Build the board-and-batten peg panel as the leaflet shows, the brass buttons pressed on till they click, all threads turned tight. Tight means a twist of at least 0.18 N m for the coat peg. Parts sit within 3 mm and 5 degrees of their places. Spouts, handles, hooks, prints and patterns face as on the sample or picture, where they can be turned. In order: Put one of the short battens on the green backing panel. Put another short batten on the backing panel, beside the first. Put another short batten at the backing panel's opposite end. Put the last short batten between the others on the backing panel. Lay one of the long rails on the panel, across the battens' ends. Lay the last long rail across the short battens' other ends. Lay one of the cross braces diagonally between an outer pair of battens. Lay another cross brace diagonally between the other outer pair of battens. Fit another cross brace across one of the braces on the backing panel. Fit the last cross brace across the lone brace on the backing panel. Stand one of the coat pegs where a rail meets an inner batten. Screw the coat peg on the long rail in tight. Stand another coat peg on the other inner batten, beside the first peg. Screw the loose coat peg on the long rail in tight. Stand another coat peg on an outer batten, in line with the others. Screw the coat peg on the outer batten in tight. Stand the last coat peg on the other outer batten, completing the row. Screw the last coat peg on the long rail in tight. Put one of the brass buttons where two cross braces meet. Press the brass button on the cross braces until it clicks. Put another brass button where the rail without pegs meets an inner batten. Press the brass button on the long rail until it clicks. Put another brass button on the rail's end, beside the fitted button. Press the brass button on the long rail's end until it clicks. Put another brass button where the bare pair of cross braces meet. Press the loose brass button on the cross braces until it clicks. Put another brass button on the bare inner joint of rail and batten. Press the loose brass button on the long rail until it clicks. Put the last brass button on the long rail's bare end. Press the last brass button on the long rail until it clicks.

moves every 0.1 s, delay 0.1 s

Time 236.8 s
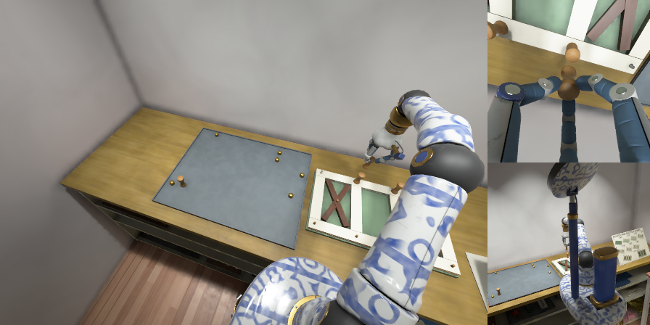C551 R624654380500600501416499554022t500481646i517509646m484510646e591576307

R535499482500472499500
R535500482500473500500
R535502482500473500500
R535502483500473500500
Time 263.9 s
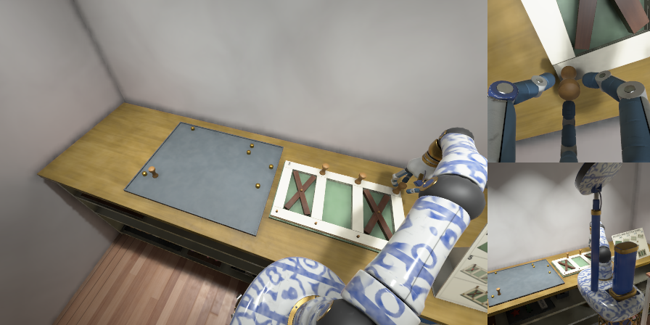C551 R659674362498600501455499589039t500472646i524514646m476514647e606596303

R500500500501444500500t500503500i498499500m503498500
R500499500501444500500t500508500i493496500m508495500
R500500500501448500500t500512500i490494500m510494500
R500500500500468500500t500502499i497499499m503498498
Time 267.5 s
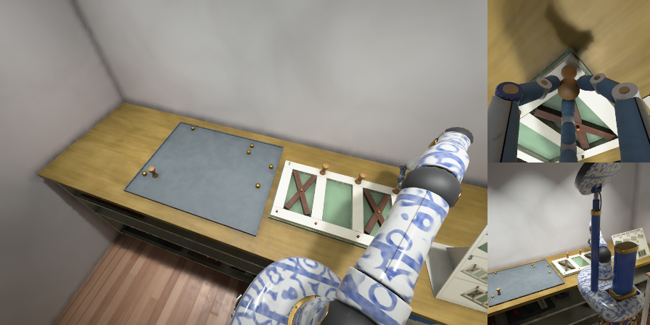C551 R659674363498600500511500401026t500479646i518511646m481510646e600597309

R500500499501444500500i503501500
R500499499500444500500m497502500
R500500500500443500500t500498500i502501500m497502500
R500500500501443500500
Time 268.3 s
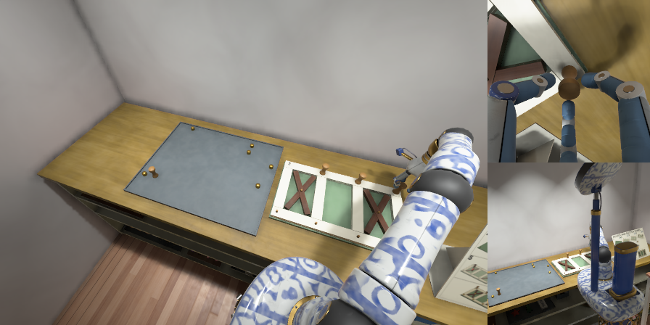C551 R659674362498600501598502519038t500473647i523513646m477513646e603596306

R500500500501444500500
R500500500501444500500
R500499500501443500500
R499500500500444500500
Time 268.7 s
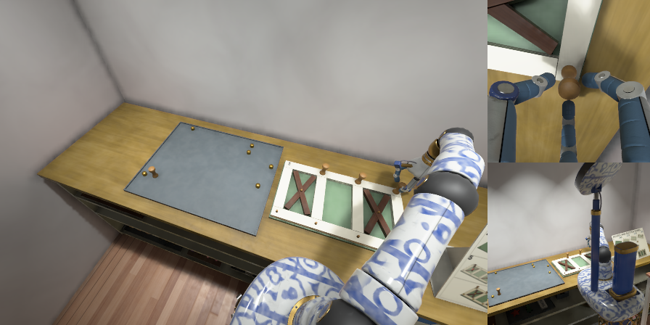C551 R659674363498600501553500585038t500473647i524513647m477513646e605596305

R499500500500443500500
R500500500501444500500
R500500500501444500500
R500500500501444500500
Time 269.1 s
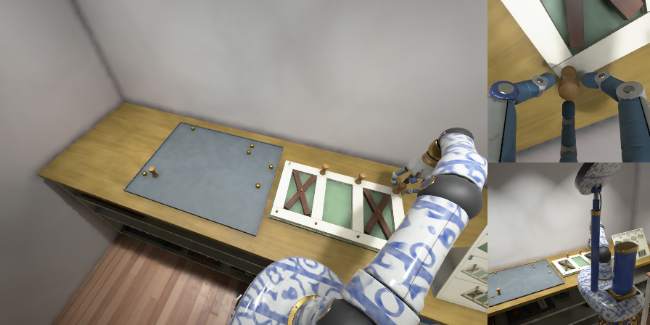C551 R659674362498600501473499596038t500473647i524513647m477513646e606596303

R500500500500443500500
R500499500500443500500t500503500i497499500m502499500
R500499500501443500500t500509500i492496500m507496500
R500500500501447500500t500507500i495497500m505497500
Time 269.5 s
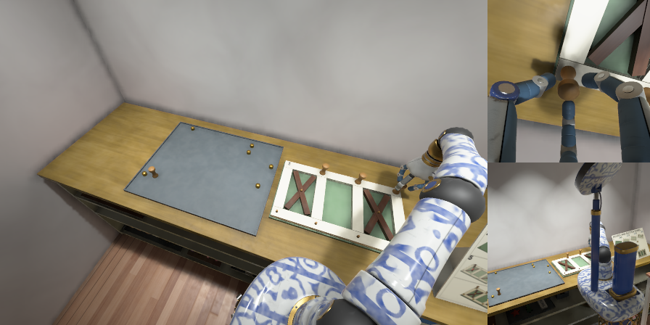C551 R659674362498600500410498544036t500474647i522513647m477513646e607597302

R500500499501467500500t500505498i494496497m506497498
R500500500500488500500t500510495i488493493m512493494
Rt500513494i484491492m516491492
Rt500509496i489494495m513493494
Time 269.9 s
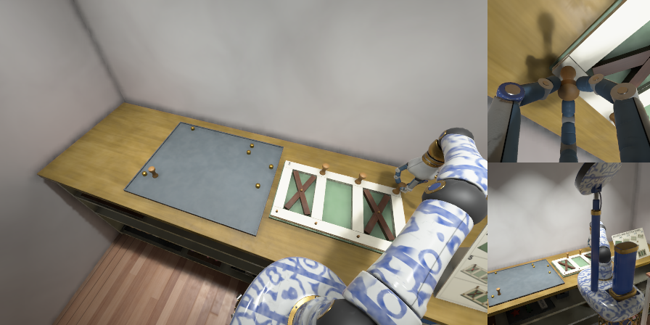C551 R659674362498600500400498505023t500481646i516509645m482510646e608597301

R500499500500504500500t500511495i487492493m515492492
R500499500500522500500t500518491i478487487m523487486
R500499500500541500500t500520490i476486485m525486484
R500499500499550500500t500521488i474486482m526485482e499499500
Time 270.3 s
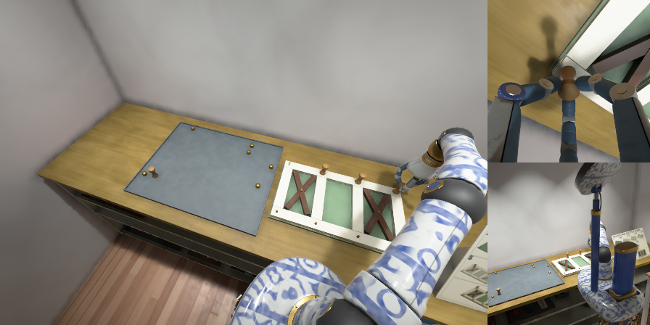C551 R659674362498600500403498526021t500481645i516509645m483510645e608597302

R500499500499552500500t500524486i471484479m529483479
R500499500499552500500t500526484i468483475m532481475
R500499500499553500500t500527483i466482473m533480473
R500499500499552500500
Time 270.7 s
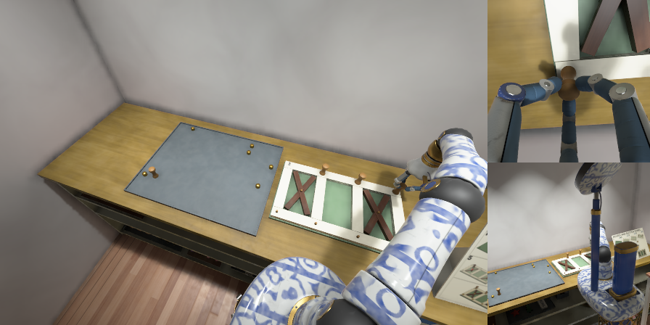C551 R659675362498600500448499586020t500482645i516508645m484510645e607597302

R500499500500553500500
R500499500500552500500
R500499500499552500500
R500499500499552500500
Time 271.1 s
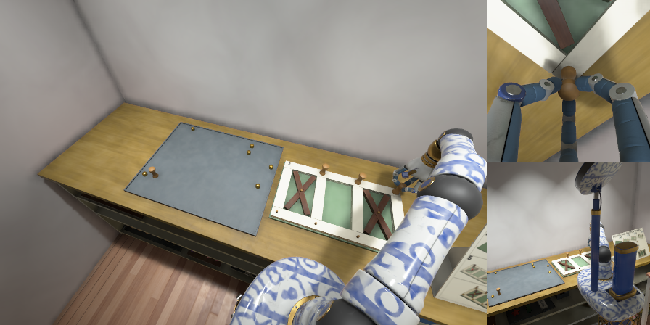C551 R659675363498600501514499599020t500482645i516508645m484510645e606596303

R500499500499553500500
R500499500499553500500
R500499500499551500500
R500499499500542500500
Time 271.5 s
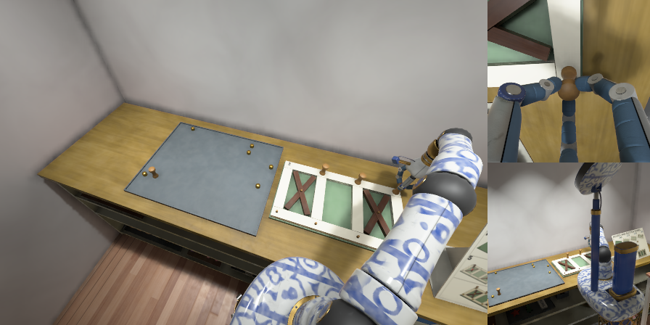C551 R659675363498600500579501561020t500482645i516508645m484509645e604596305

R500499499500532500500
R500499499499527500500t500522488i471486480m527482480
R500499500499527500500i471488481m525482481
R500499500500527500500t500524486i467486477m528480478
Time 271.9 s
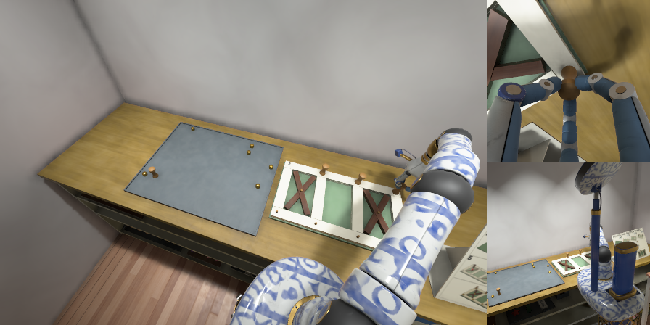C551 R659675362499600500600501508020t500482645i517507645m485510645e603596306

R500499500500526500500t500527483i464485473m531478474
R500500500500495500500
Ri463487473m529477474
hold
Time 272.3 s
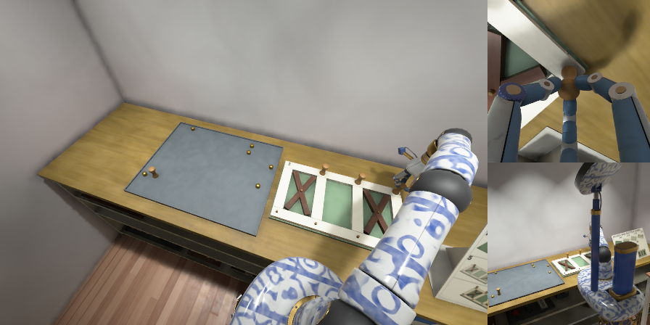C551 R659675363499600501600501496020t500482645i516508645m485509645e603596306

hold
hold
R500500499500507500500
R500500499500514500500
R500500500499517500500
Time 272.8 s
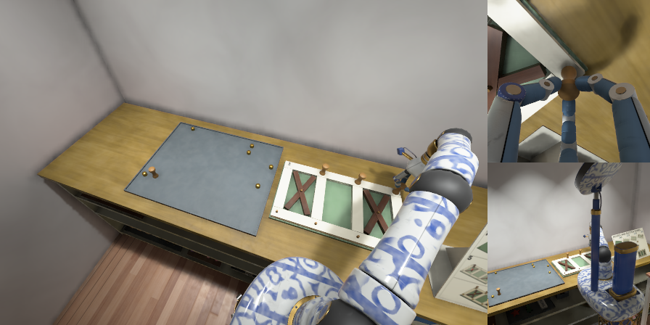C551 R659675363499600500600501497020t500482645i516508645m484509645e603596306

R500500500499516500500
R500500500500511500500i463487473m529476473
hold
Ri462488473m528475474
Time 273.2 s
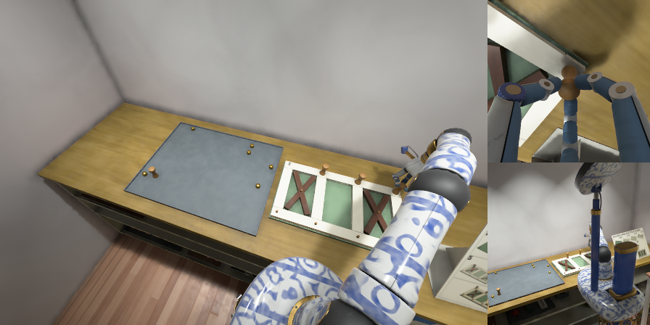C551 R659675362499600500597501474020t500482645i518506645m486511645e603596307

hold
Rt500521488i471487481m524483482
R500499500t500507497i489497496m508492496
Rt500499500i500500501m499500500
R500498501t500499500i500501500m499500500
Rt500499500i501501500m498501500
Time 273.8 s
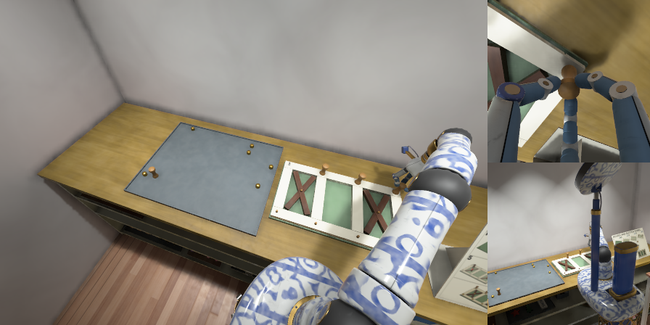C551 R659675362499600500596501473024t500480646i519506646m485512646e602596307

Rt500499499i501501499
Rt500494500i505504500m495502500
Rt500492500i505505500m492502500
R500498499t500494501i504506501
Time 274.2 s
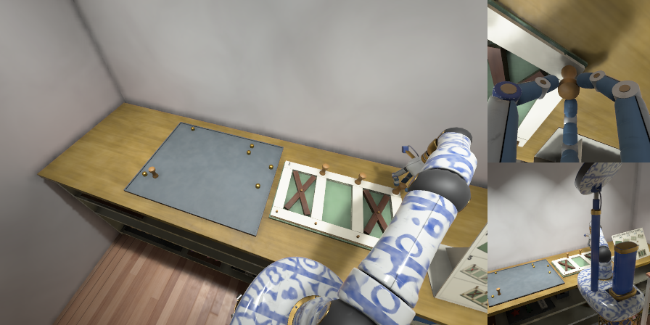C551 R659675363499600500596501473031t500476646i522509646m481514646e602596307

R498488499m495501501
R494478499
R480476499500499500500
R465479498500498500500i501501500
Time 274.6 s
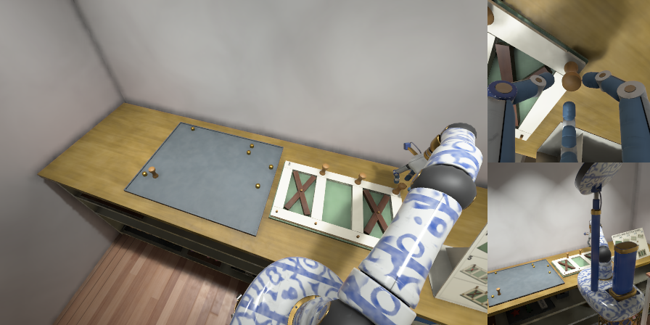C551 R657669362499600500596501473041t500472646i524514646m475515647e601592306

R453483496500497500500
R447487495500497501500
R445491496499497501500
R445493496499497501500
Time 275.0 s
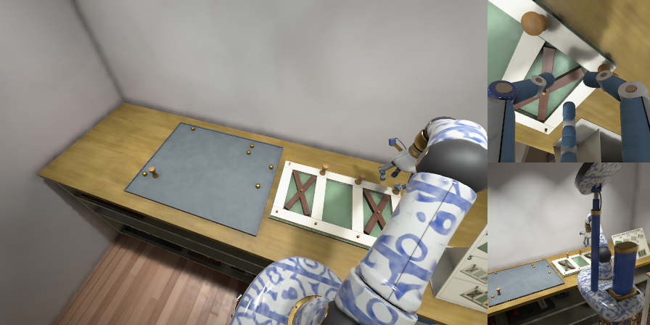C551 R637662361499600501597501477042t500471646i525514646m475515647e590571304

R444495496500497501500
R444496495500498501500
R444497496499497500500
R444498496499497500500
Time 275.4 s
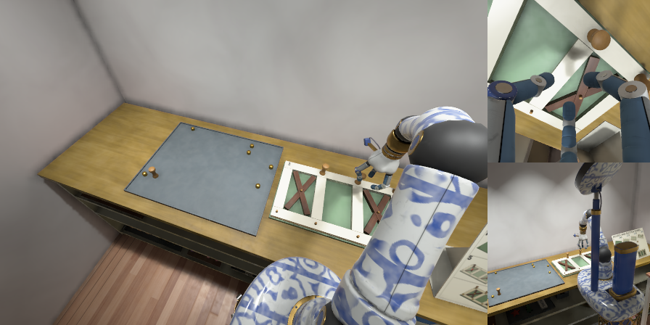C551 R613660359499600501598501481042t500471646i525514646m475515647e576558300

R445499496500497501500
R446499496500497501500
R445500496
R444500496499497500500
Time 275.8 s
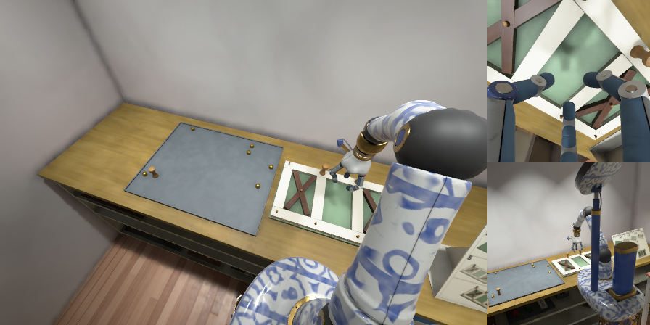C551 R589660357499600501599501485042t500471646i525514646m475515647e564551297

R444500496500497500500
R444501496500497501500
R444501496500497501500
R445502496500497501500
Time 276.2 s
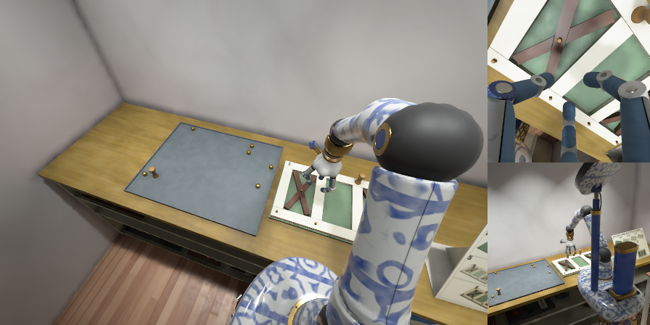C551 R565660355500600501599501490042t500472646i525514646m475515647e554546294

R444502496500497500500
R444503496499497500500
R445503496500497501500e484500500
R445504496500497501500
